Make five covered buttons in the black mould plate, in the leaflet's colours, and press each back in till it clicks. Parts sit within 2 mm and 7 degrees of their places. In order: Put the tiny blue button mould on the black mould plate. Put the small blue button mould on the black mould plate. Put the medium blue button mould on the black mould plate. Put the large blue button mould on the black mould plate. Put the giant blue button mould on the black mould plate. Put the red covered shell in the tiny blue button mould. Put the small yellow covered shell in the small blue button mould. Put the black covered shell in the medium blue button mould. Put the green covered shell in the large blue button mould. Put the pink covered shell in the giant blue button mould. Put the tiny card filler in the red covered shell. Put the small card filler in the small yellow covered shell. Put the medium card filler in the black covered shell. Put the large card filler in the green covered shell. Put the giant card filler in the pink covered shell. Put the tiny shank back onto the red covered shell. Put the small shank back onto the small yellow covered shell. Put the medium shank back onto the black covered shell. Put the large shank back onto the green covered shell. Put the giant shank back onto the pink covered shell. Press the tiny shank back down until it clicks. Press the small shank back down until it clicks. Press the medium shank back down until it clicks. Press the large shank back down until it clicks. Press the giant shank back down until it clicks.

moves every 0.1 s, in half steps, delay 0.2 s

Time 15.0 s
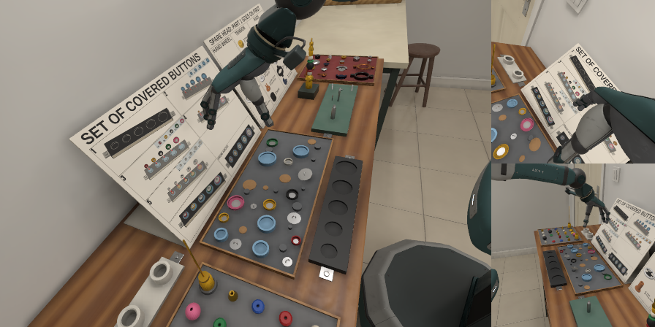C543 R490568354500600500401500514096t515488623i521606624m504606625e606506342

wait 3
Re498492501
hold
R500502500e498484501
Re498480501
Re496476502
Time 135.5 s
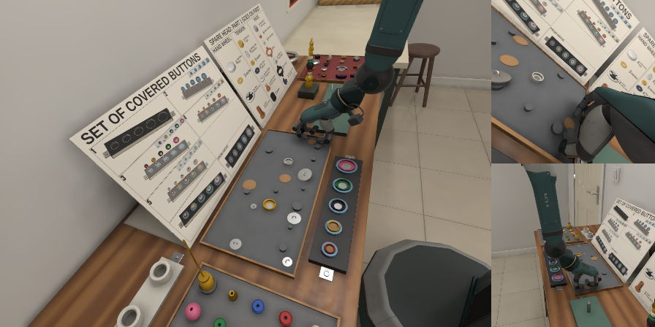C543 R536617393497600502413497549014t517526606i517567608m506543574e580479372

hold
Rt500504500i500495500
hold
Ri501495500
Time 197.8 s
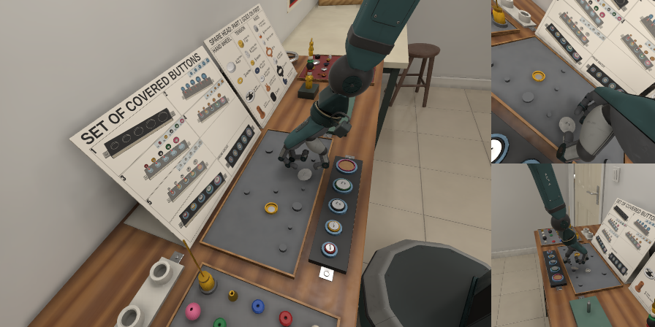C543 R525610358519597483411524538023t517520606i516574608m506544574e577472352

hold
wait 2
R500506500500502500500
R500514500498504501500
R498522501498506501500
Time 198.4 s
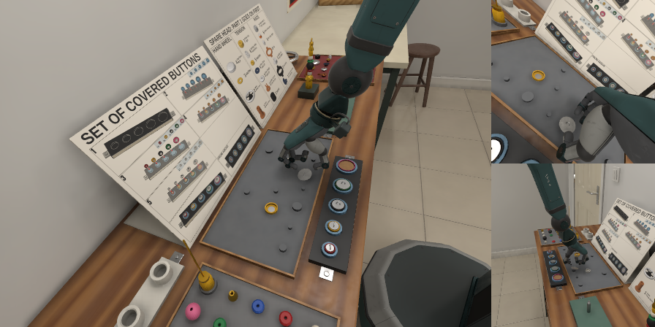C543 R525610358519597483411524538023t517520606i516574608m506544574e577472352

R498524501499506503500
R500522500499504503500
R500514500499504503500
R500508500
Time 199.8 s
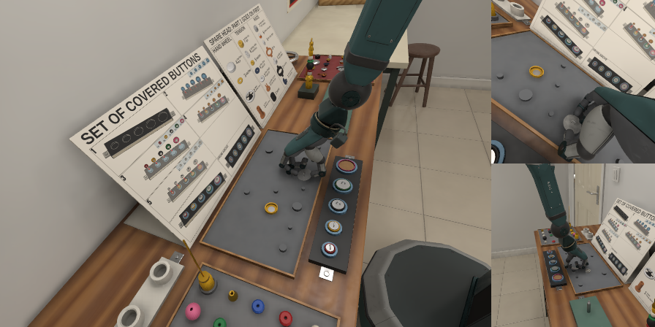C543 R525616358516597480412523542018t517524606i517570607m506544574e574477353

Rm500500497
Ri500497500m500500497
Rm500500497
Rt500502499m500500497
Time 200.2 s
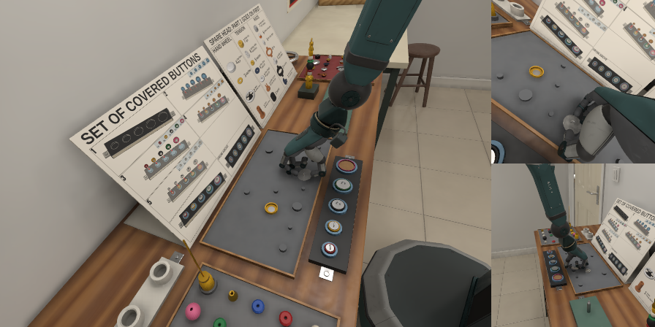C543 R525616358516597480412523542018t517524606i517569607m506544571e574477353

hold
R502496499
R502488499
R503474501501502502500
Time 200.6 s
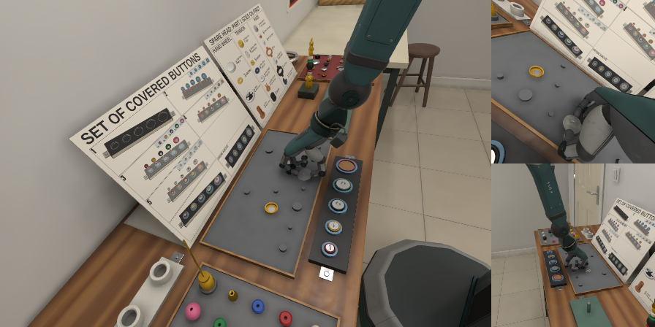C543 R525616358516597480412523542018t517524606i517569608m506544567e574477353

R510466502499504503500
R523466503499510507500
R537474506497514514500
R547484509497520519500
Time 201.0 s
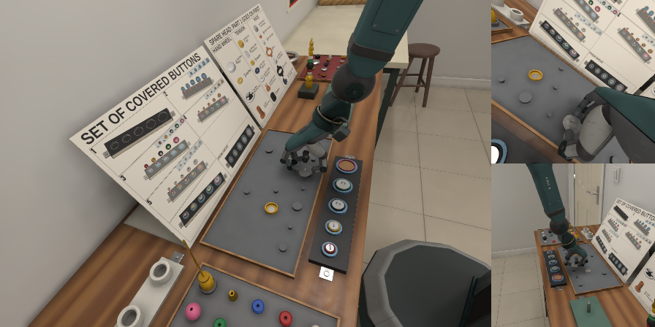C543 R526612359515597480412522543018t517524606i517569608m506544567e577473353

R554492510496522521500
R563498511496524521500
R566500512495526524500
R561502511495524524500
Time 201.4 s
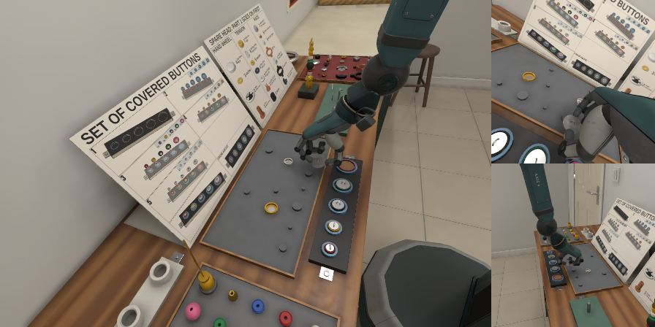C543 R535608360500597477417513554018t517524606i517569608m506544567e581468354

R552504511495520519500
R540504507495516515500
R533504506496512512500t500501500i501497498
R526506504498510510500
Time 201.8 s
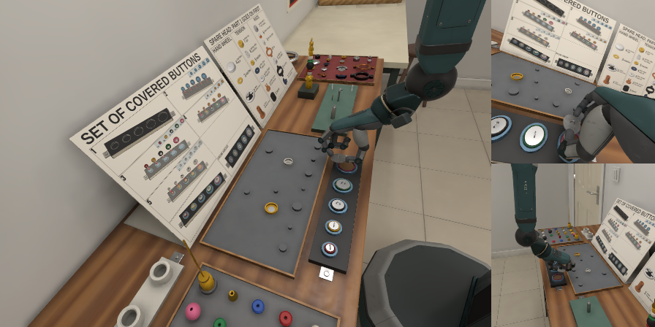C543 R546608362480595475426502567018t517524606i517569608m506544567e580470358

R517506504499506507500m500500501
R510506502
R503506501i500498499
hold
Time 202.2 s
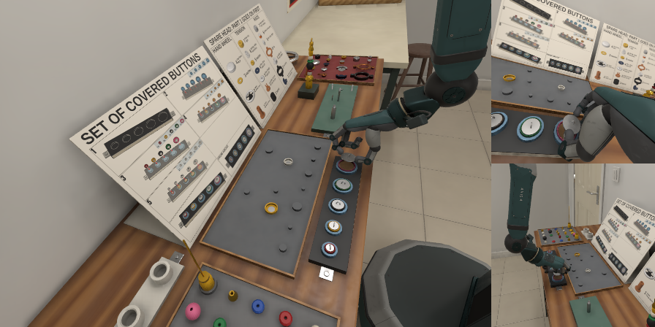C543 R551608363471593475431498573018t517524607i517569607m506544567e578474361

hold
hold
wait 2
R500502500502498499500
R497504499503496497500
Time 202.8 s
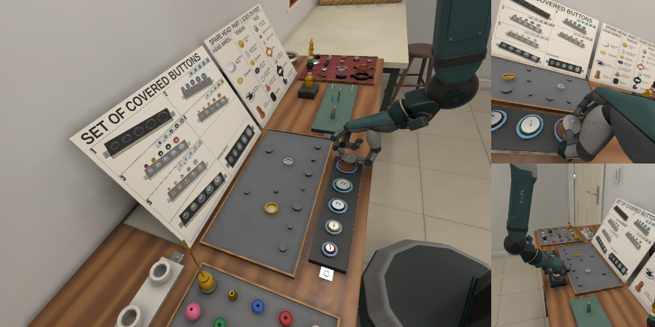C543 R552609363471592476431497573018t517524607i517569607m506544568e578475362

R497508497506492493500
R495512498508488492500
R497512497508486492500
R497510499508488492500
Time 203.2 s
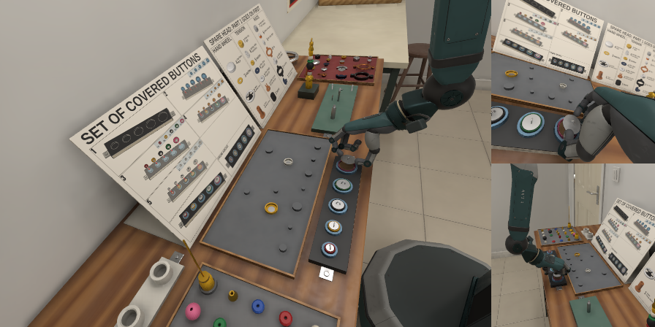C543 R551611363475594477428498569018t517524607i517569607m506544568e577475361

R499508498506490493500
R499508498504492494500
R500506500505494496500
R500504500503496497500
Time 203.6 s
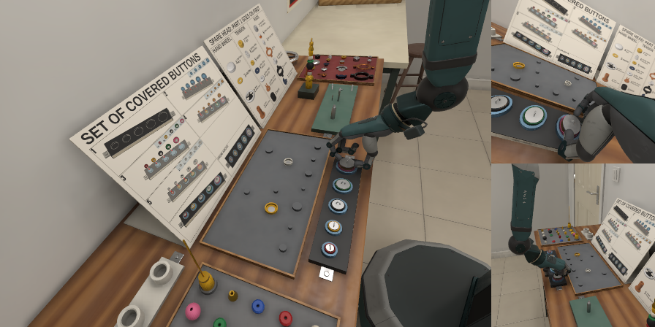C543 R551613362481596480422498563018t517524607i517569607m506544568e577476361

hold
Ri500498500
Rt500501500i500499500
Rt500499500i500501500
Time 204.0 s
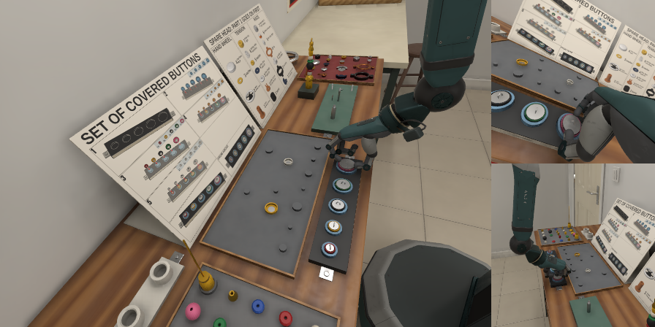C543 R551614362484597481421499561018t517524607i517569607m506544568e577476361

Rt500496501i500503500
Ri500504500
Rt500497500
R500500500
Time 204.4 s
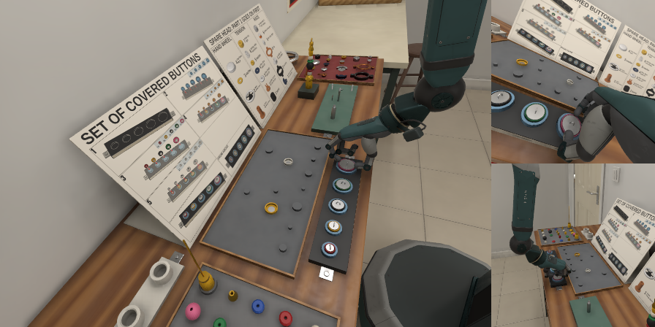C543 R551613362484597481421499561021t517522607i517571607m506544568e577476361

Rm500500503
Rm500500505
Rm500500505
hold
R500498500m500500502
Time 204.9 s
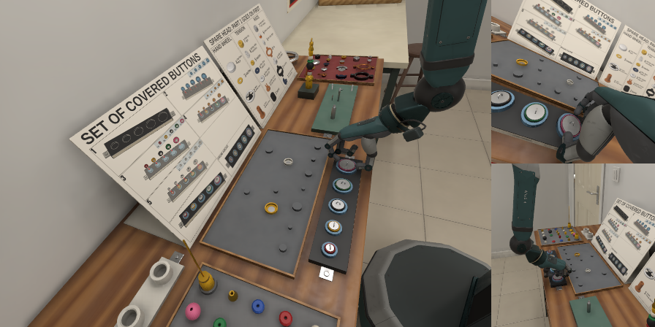C543 R551614362484597481421499561024t517520607i517573607m506544571e577476361

R500492500
R499484498500498500500
R496476491502494499500
R490474480504490498500t500507499i500494500
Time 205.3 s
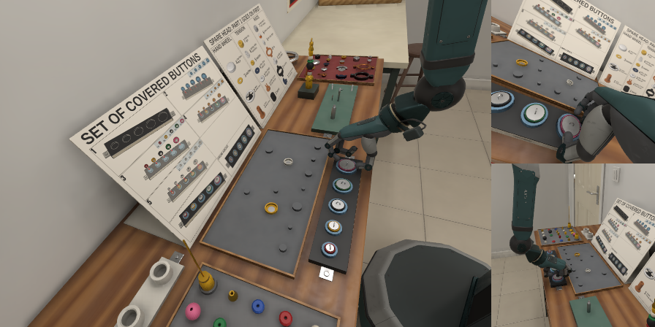C543 R551613362484597481421499561024t517520607i517573607m506544574e577475360

R483480464504482498500t500508500i500498500
R476488452505476496500t500506498i500495498m500500498
R468494440507472497500t501507500i501495500m500499500
R465498432507468497500m500500501
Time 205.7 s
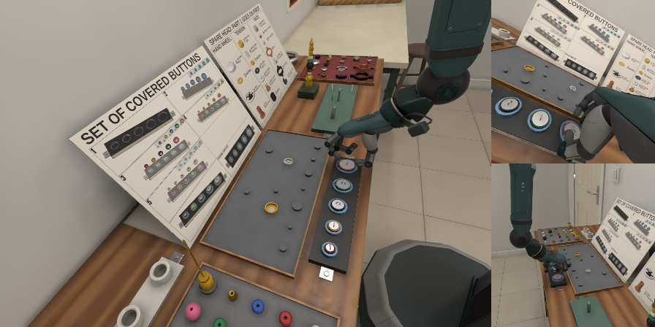C543 R549608358486597482416498555017t517525606i517570608m506544574e579470356

R465500428507466497500t500499501i500496501m500500501
R465500426507466497500t500499500i500496500
R461498423507466497500t500501500i500497500
R462498420507466497500t500501499i500498499
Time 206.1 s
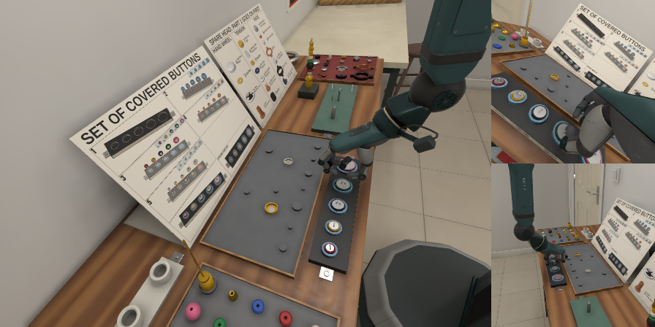C543 R542608346492599485406498535009t518530607i518565608m506543574e578469346

R462498420508466499500t500507497i501493497m500500498
R462500418508468499500t500501499i500498499m500501500
R461500417508468499500t501505498i501495498m500500498
R461502417511468500500t500498502i499503502m500500501
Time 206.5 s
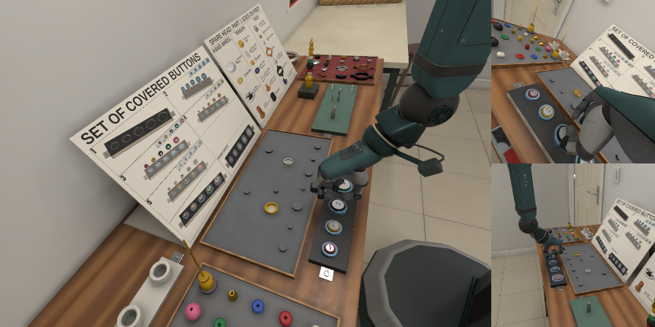C543 R535608330498600491401499511005t517532605i518561606m506543574e578469336

R463506422509470501500
R470510432508474499500i499504502
R482512456504484500500m500500501
R493514479
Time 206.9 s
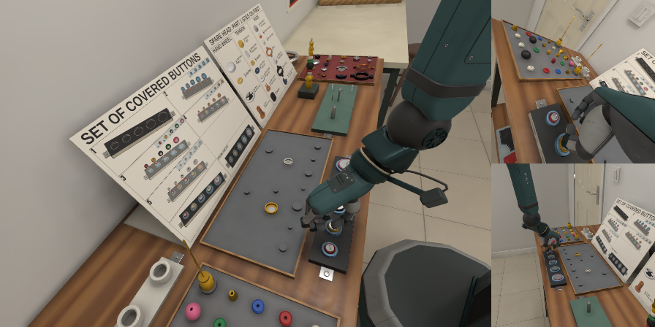C543 R526608314500600498401499488004t518533606i518560607m506543573e577471326

R500512494
R501510497500500500500
R501512497
R500514500
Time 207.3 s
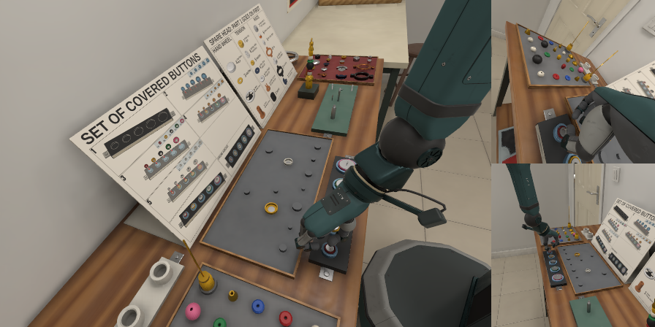C543 R524611309500600500402500481006t517532607i518562608m506543574e575474323

R500516500
R500520500
R500520500
R501518502t501497504
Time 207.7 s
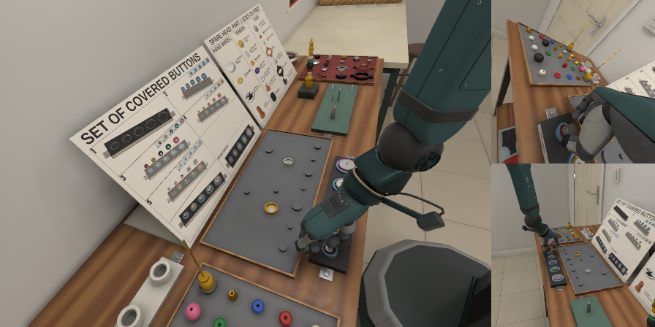C543 R524613308500600500402500480005t517533604i518562608m506543574e574475322

hold
R500518500t502495506
hold
Rt502494507
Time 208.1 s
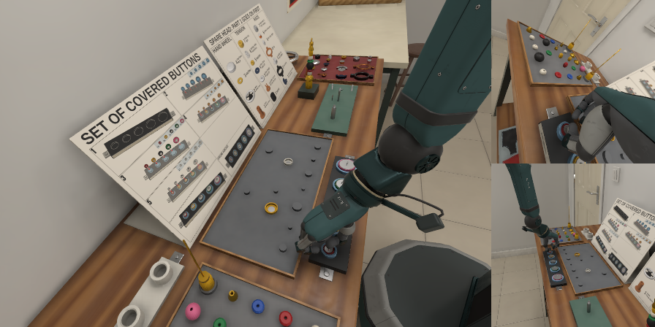C543 R524613308500600500402500480004t517534603i518562608m506543574e574476322

Rt502494508
Rt502494508
Rt502494507
Rt502493507
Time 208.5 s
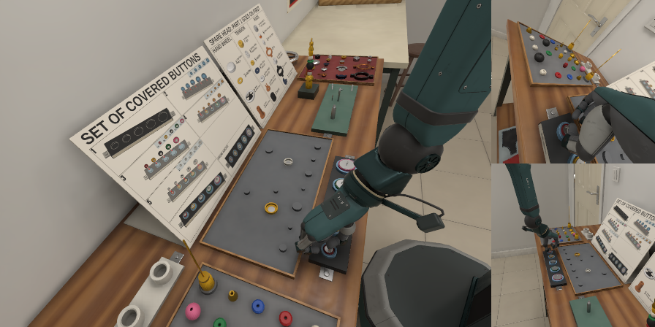C543 R524613308500600500402500480005t517533604i518562608m506543574e574476322

R499516503t502493508
R496508502
R494500500t502493507
R490492498
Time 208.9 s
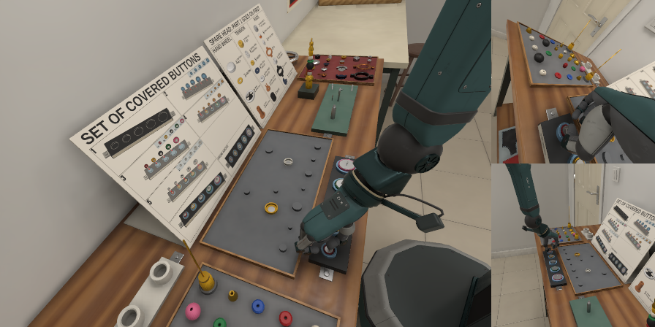C543 R523613308500600500402500480006t517532605i518562608m506543574e574476322

R494486500t502495504
R500484506t502498502
R512484523501504502500t500503497
R521488541500508500500t498505495
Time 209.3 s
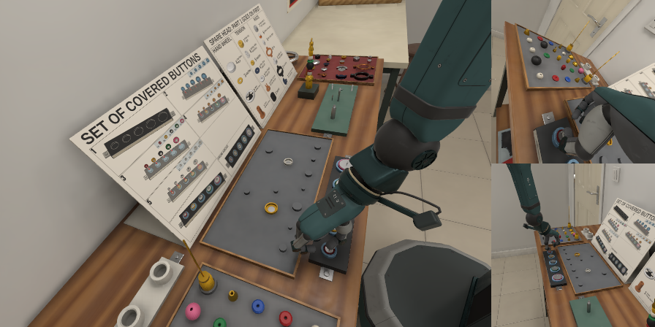C543 R522610308500600500402500480012t519526612i518562608m506543574e575474322

R526498552500510500500t498505495
R527508554500512500500
R522512543500510500500
R512512523
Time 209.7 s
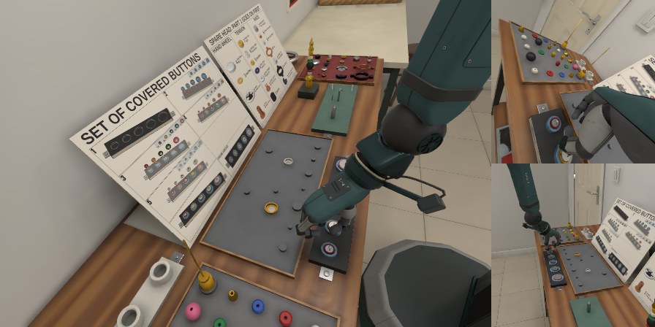C543 R526608315500600500401500485008t518530608i518562608m506543574e577471326

R504512509
R501512502
R501512502
R501512502
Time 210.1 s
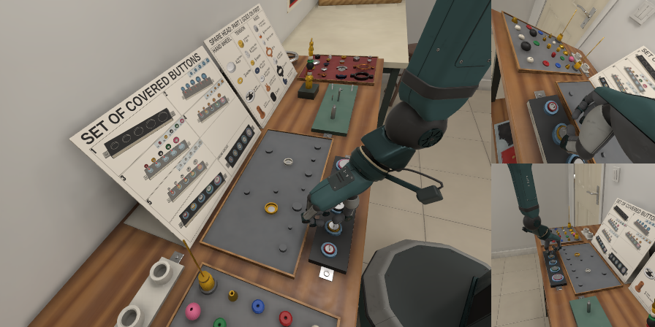C543 R529611320500600500401500489006t518532607i518562608m506543574e576472329

R500514500t500500499
R498518501t500499501
R498520501t500499502
R500520500
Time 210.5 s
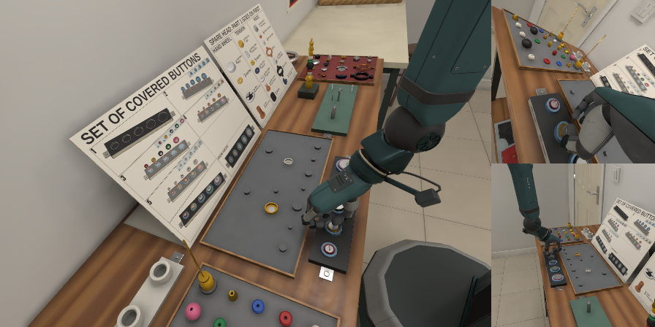C543 R529612320500600500401500489005t517533605i518562608m506543574e574474329

Rt500498505
Rt500497506
Rt500496507
Rt501495507
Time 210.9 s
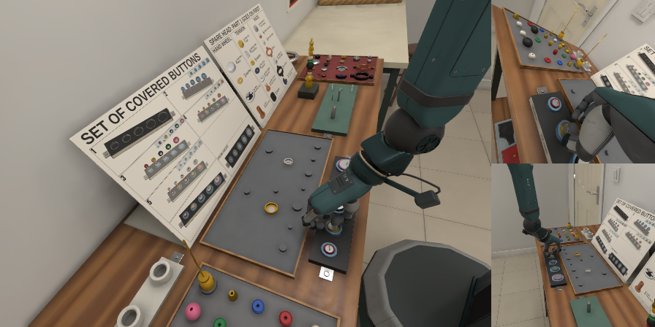C543 R529613320500600500401500489004t517534602i518562608m506543574e574474329

hold
Rt500494508
Rt500494508
hold
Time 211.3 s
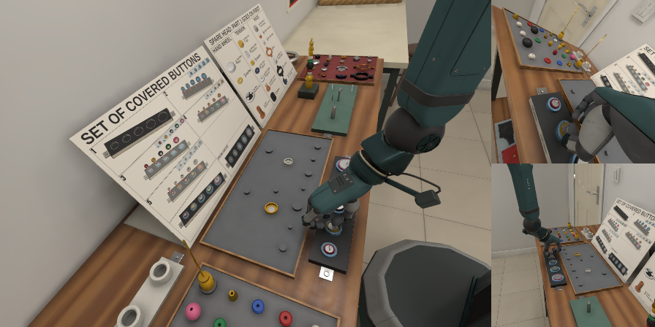C543 R529613320500600500401500489004t518534603i518562608m506543574e574474329

R496518500t500494508
R494510500t500493508
R492502501
R492492501
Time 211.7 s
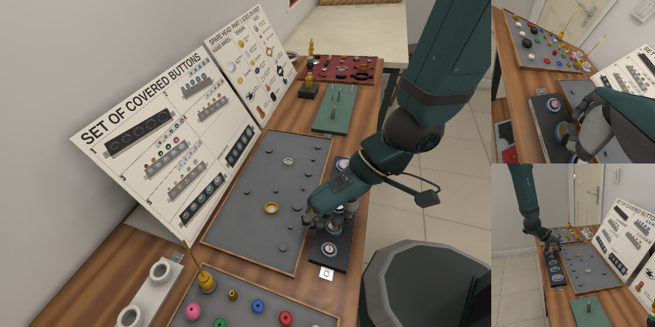C543 R529613320500600500401500489005t518533605i518562608m506543574e574474329

R496486502
R500484506500502500500t499498502
R511484521500506500500t500503497
R523490540500510500500t500505495
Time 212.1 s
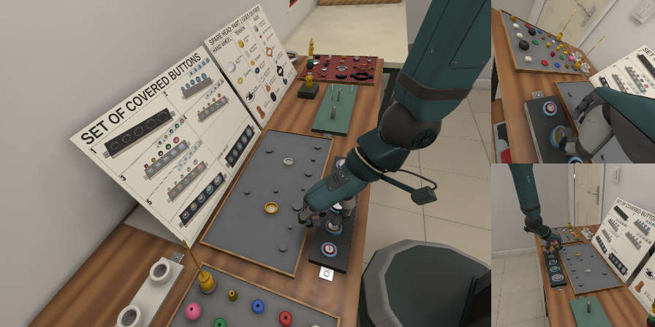C543 R527610320500600500401500489011t518527612i518562608m506543574e576472329

R529498553501512502500
R530508557501514502500
R523512545500510500500t500501499
R512512523
